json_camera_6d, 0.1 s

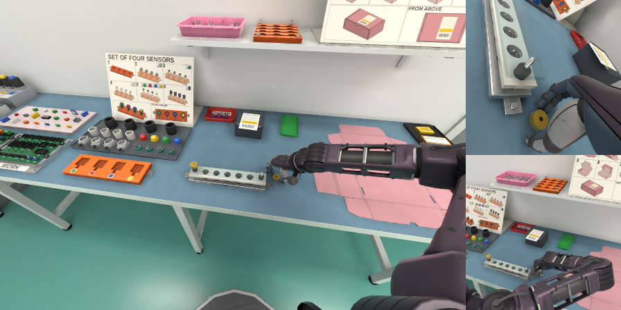R 155 79 633, 0 70 72, -59 -58 56, 38, tips 13 14 104, 20 64 105, 6 64 105, -8 34 55, -18 33 50. Base. Head -12 46. Camera 523, 0 -69 -72
{"arm": {"position": [0.155, 0.079, 0.633], "rotation": [-0.806, 0.427, -0.409, -0.591, -0.577, 0.564], "gripper": 0.038, "thumb": [0.013, 0.014, 0.104], "index": [0.020, 0.064, 0.105], "middle": [0.006, 0.064, 0.105], "ring": [-0.008, 0.034, 0.055], "little": [-0.018, 0.033, 0.050]}, "base": [0.000, 0.000, 0.000], "head": [-0.209, 0.803]}

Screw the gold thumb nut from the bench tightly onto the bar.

{"arm": {"position": [0.155, 0.079, 0.633], "rotation": [-0.806, 0.427, -0.409, -0.591, -0.577, 0.563], "gripper": 0.028, "thumb": [0.013, 0.019, 0.104], "index": [0.020, 0.059, 0.105], "middle": [0.006, 0.059, 0.105], "ring": [-0.008, 0.034, 0.055], "little": [-0.018, 0.033, 0.049]}, "base": [0.000, 0.000, 0.000], "head": [-0.208, 0.803]}
